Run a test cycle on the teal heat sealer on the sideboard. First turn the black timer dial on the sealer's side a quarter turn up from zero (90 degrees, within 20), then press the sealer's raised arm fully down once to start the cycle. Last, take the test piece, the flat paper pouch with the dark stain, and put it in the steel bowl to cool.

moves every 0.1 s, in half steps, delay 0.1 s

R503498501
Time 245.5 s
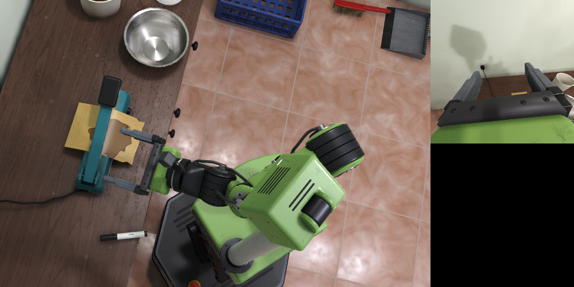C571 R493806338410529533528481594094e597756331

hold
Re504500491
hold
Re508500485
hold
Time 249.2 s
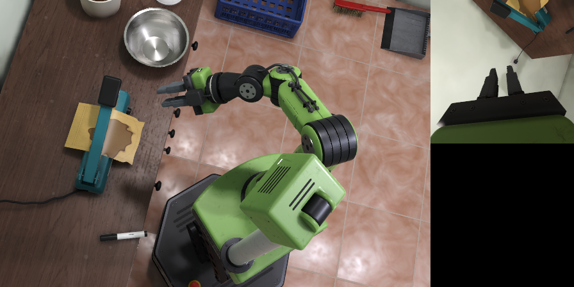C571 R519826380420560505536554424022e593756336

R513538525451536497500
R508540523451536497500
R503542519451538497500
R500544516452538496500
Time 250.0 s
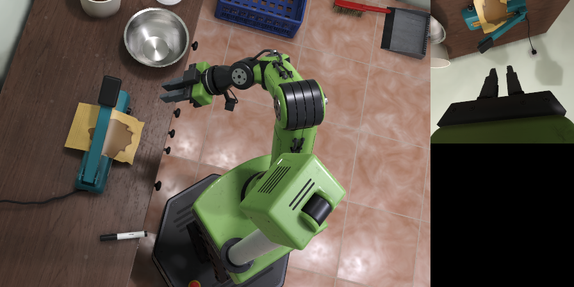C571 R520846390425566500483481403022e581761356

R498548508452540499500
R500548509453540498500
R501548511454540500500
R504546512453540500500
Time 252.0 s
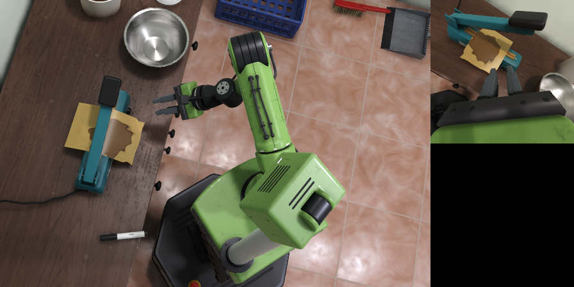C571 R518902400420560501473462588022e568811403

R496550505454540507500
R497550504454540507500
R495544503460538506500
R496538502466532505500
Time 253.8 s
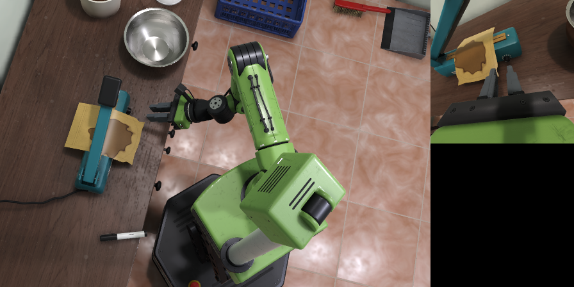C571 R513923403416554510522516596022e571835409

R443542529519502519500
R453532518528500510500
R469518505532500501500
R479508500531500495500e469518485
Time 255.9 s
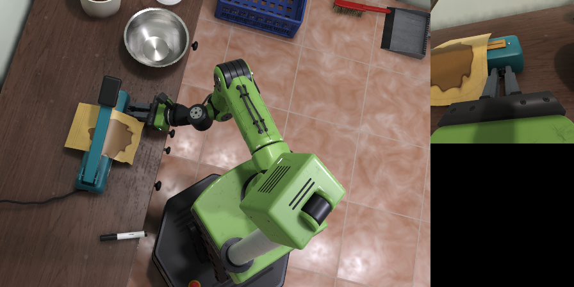C571 R498932408411542518521502598017e566854406

R502498504437502513500
R502498504439502513500
R502498504445502511500
R501498502455502508500
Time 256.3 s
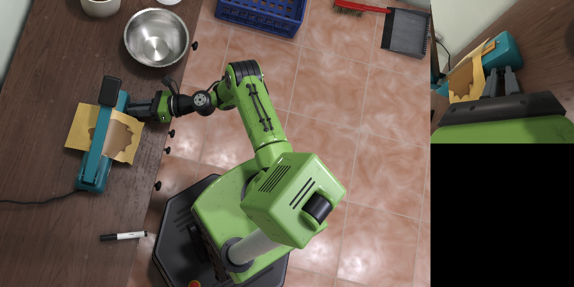C571 R499933409407537499518547586017e573856407

R501496502473502505500
R500496500
hold
hold
R500496500498500501510
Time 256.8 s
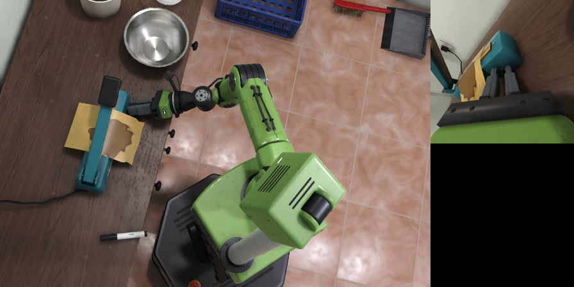C571 R499933410406534494517561578017e577861407

R500496500498500501506
hold
hold
hold
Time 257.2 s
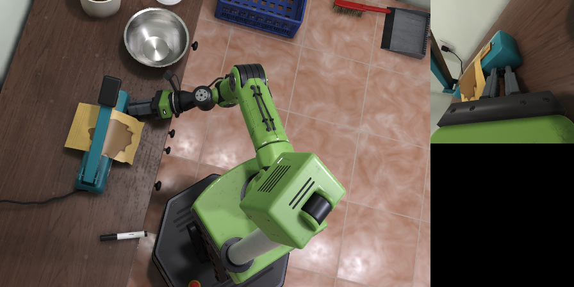C571 R499933410406534493516561577020e577861407

hold
R501498497511500499500
R501496497529500496500e473478501
R500496496545500492500
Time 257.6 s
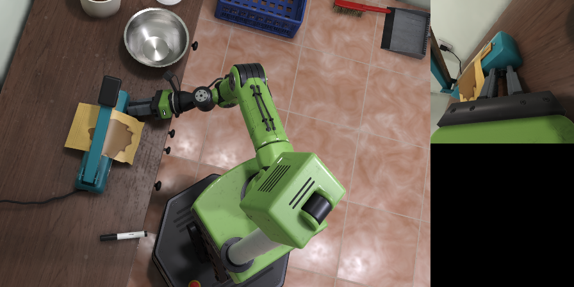C571 R499933410406535496517556581023e577860407

R502498495555500489500
R502496495561500487500
R502498495563500487500
R503498496559500487500
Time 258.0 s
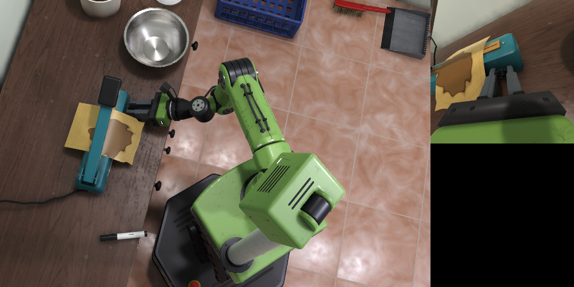C571 R498932409410541512521516597023e569854407

R501498497551500489500
R501498497536500492500
hold
hold
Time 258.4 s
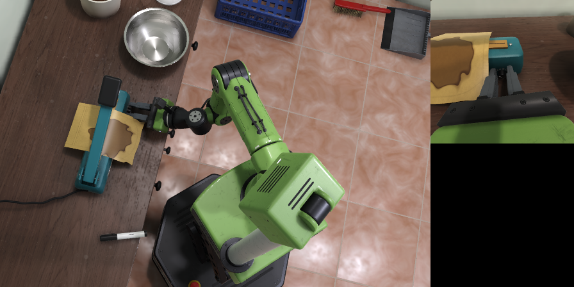C571 R498932408413542526521483596023e564855405

hold
R502498499501500502478
hold
R502496499500500500500
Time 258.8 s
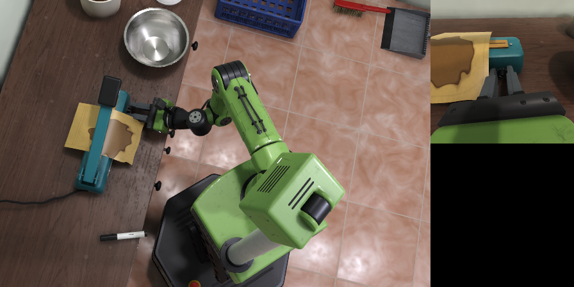C571 R498933408413541527521482596023e565855405

hold
hold
hold
R501496502490500503500
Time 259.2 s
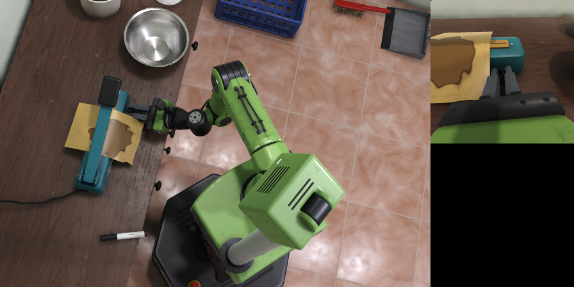C571 R498932408413542526521482596016e564855405

R502496504472500506500
R502496504456500510500
R503496505444502514500e520498507
R502498504439502513500
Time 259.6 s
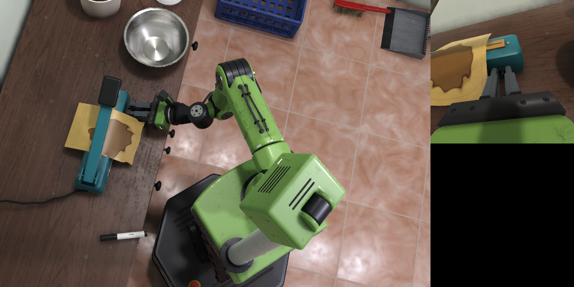C571 R499932409411542515520508598016e567854406

R502498504437502513500
R502498504441502513500
R501498502448502512500
R501498502464502508500
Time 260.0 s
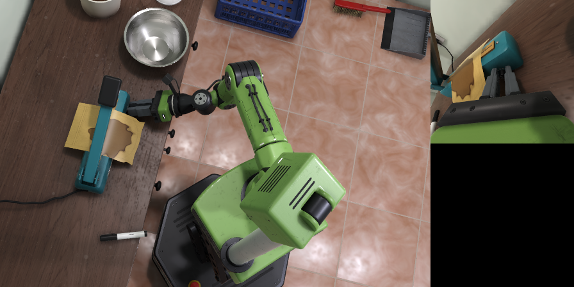C571 R499933409407536497517551584016e573857407

R500496500483502502500
R500496500
hold
hold
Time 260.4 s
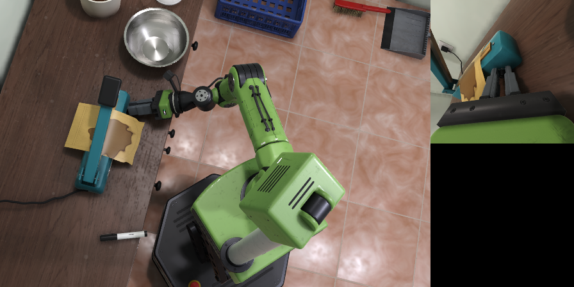C571 R499933410406534494517561577016e576861407

R500496500501500502510
R500496500501500502506
hold
hold
hold
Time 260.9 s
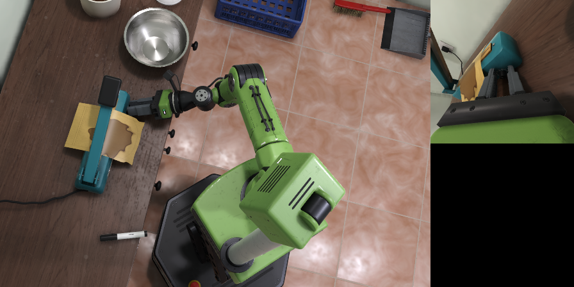C571 R499933410406533494516561577026e576861407

hold
R508494498
R515490499
R528472501506498494500
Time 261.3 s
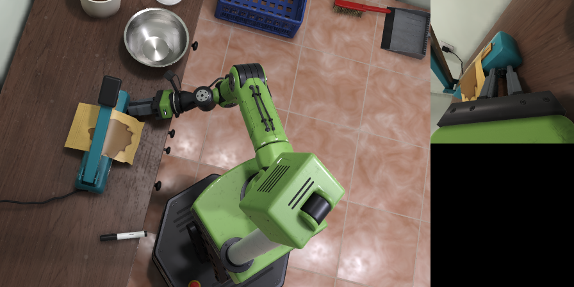C571 R500932410406533494516561577022e577860407

R541446501515494485500
R545426499524490478500
R541418496528488476500
R527414495529490478500e465360485
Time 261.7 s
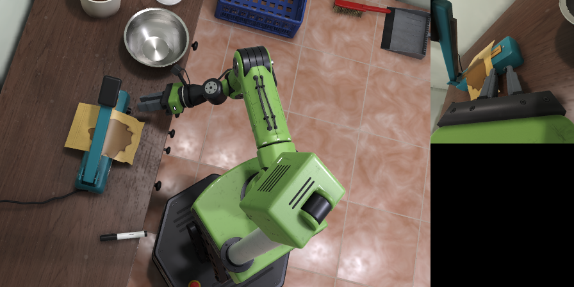C571 R508920410411545495519548586022e576842410

R503410489530494479500
R483408486528496480500
R476410485528496480500
R475408486529496482500
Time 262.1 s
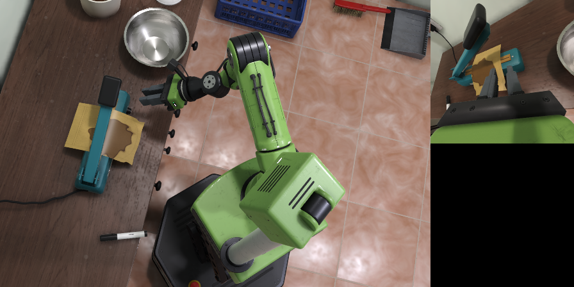C571 R507901408419559503522525594022e568812404

R475408486527498483500
R466422487527498483500
R449442489530498484500
R434466492531500486500
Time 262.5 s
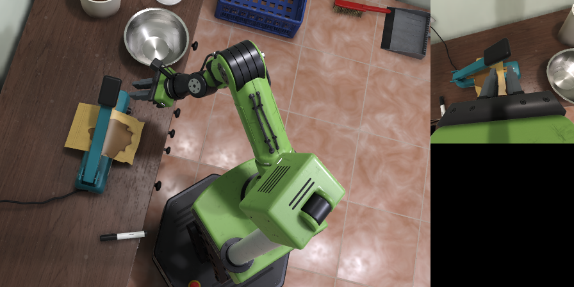C571 R500883405427567515521502598022e559787385

R427488496527500488500
R437500497520500491500
R453502498515500494500
R476500497510502497500
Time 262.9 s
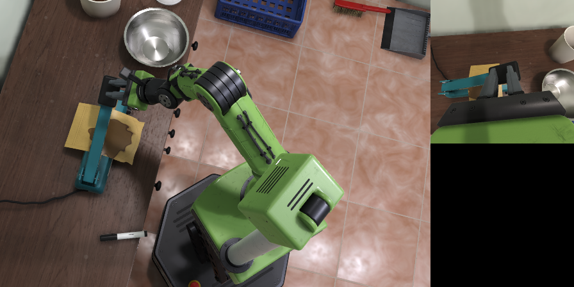C571 R485881404433569527520482596022e547783370

R493498499
hold
hold
hold
hold
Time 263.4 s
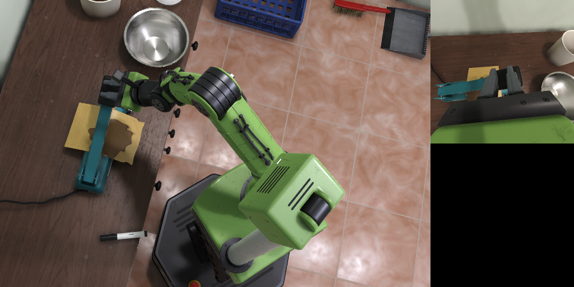C571 R483881404434569530521479595022e544783367

hold
R504500500
hold
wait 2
R505510504
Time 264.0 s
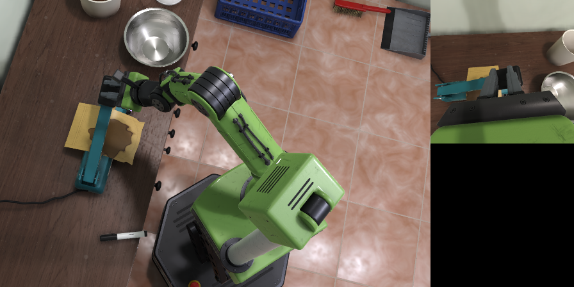C571 R483882404434569530521479596022e544784367

R507526512498498501500
R507540521492500502500
R508552528486500503500e492550548
R507558526486500503500
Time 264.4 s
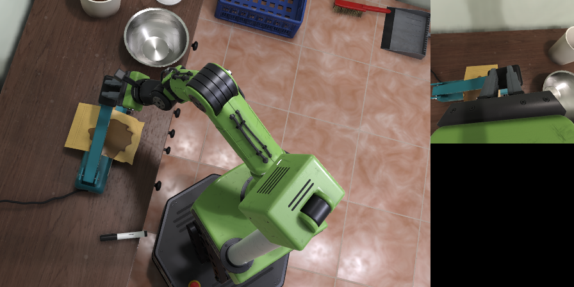C571 R484887407433569528521482596022e543788372

R508558523486500503500
R507552517488500502500
R506544511489500501500
R506534506492500502500
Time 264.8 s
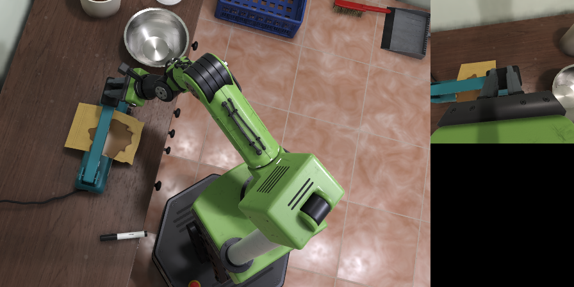C571 R485900412432570520521493598022e542800382

R505526504494500501500
R504520503496500500500
R504516500496502500500
R504512500
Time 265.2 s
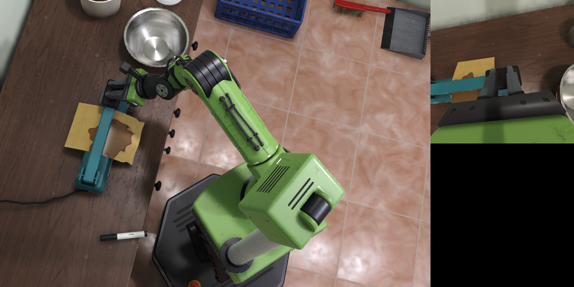C571 R485906413431570516521498598022e543807387

R504510500497500499500
R503506501
R503504501498500501500
R503504501
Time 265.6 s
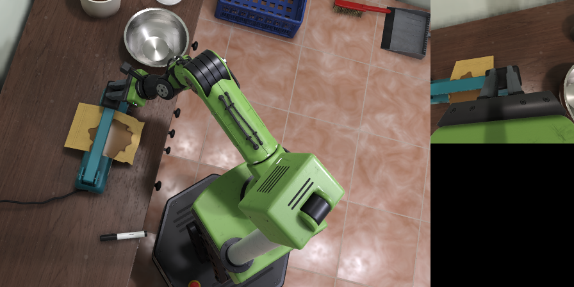C571 R485909414431571515521500598022e543809388

R503506501
R502506499499500498500
R504506498
hold
hold
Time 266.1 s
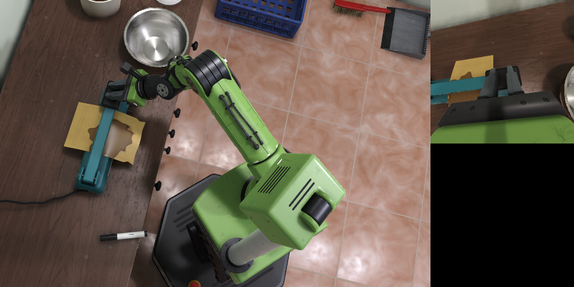C571 R485909414430570515521500598022e543810389

hold
R502482492502498499532
R500454484504496500500
R497420474510494502500
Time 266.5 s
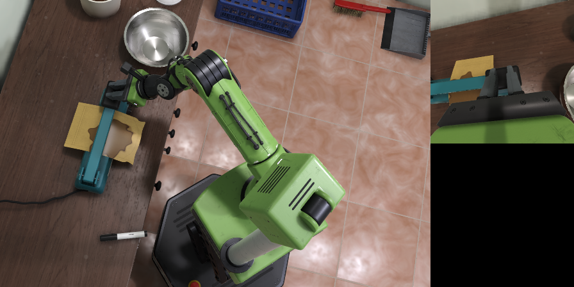C571 R485908413430570515520499598023e543808388

R503402467514490501500e511418453
R514400458520484503500e518420454
R531414456528478505500
R555448468533472507500
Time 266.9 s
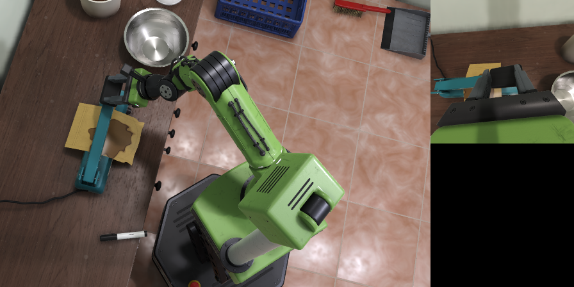C571 R485889406428567517513489599054e546792380

R575484483538470507500
R581502490539470509500
R575510487539468509500
R556522481540468510500
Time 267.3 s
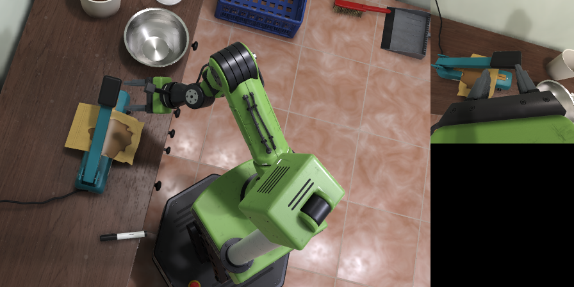C571 R499884401421558518493462592054e557791387

R537538476540468510500
R527546474539468509500e573616572
R522550473539468509500e587616560
R522548473540468510500e587614544
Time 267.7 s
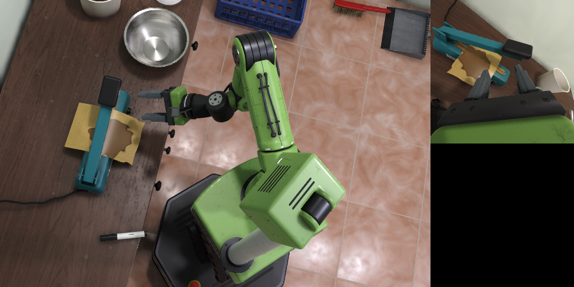C571 R508892397413548514476436573054e572812405

R523548472540468510500
R522550470539468509500
R520554469539468509500
R515558474539468509500
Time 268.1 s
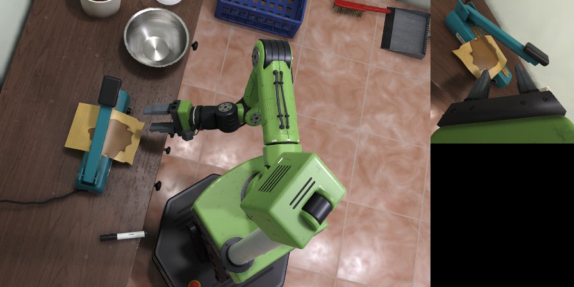C571 R513903391408538506468416544054e588835412

R511562478539470509500
R501564486536474508500
R494560492531478506500
R493546495522482504500
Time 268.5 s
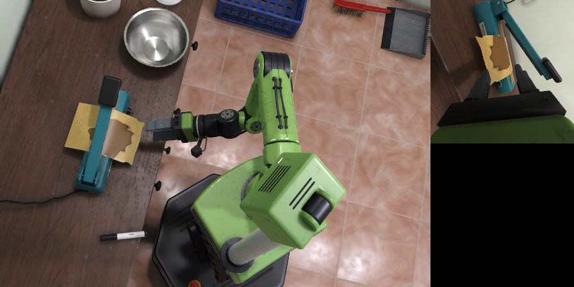C571 R514917387405532495468406511054e591851411

R495530496514488501500
hold
R502502499
R502498499500500500500
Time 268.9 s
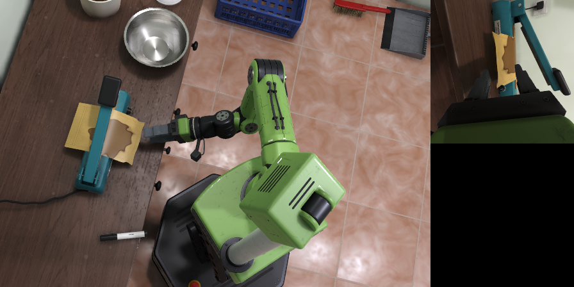C571 R513925386405531490469405496054e589857410

hold
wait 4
R499496498
hold
hold
